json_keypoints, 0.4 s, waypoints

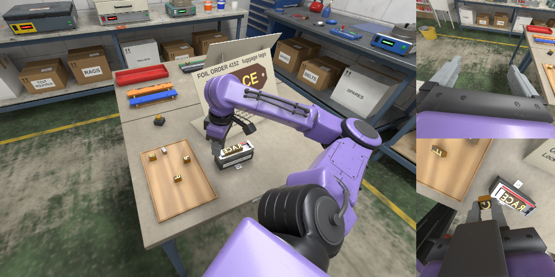R 338 -394 997, 1 2 -100, 28 -96 -2, 24. L 422 333 1236, 89 -29 -34, -35 -93 -12, 94. Base. Head -50 46. Camera 102 -62 1457, 45 -54 -71, -77 -64 0
{"right": {"points": [337.3, -396.4, 1116.7, 332.1, -372.6, 997.1, 344.6, -415.2, 996.4]}, "left": {"points": [314.4, 368.1, 1276.7, 401.8, 280.3, 1228.9, 441.4, 386.3, 1242.4]}, "base": [0.0, 0.0, 0.000], "head": [-0.872, 0.794]}

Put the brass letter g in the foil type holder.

{"right": {"points": [306.7, -504.9, 1106.7, 297.5, -499.2, 986.7, 315.5, -508.9, 986.7]}, "left": {"points": [314.2, 368.1, 1276.6, 401.8, 280.3, 1228.8, 441.3, 386.4, 1242.3]}}
